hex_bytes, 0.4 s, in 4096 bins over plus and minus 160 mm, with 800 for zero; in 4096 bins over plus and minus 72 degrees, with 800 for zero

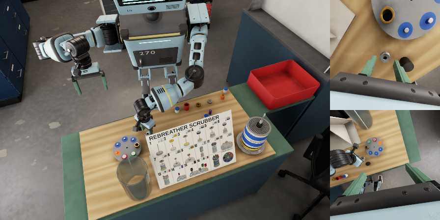R -370 709 701, 5 97 -25, -97 0 -23, 110. L -151 1025 673, 0 100 0, -75 0 66, 49. Base. Camera 1084, -4 78 62, 100 5 0

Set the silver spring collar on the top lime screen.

8008008008008008000007FD8039517F680A8008DF800800800
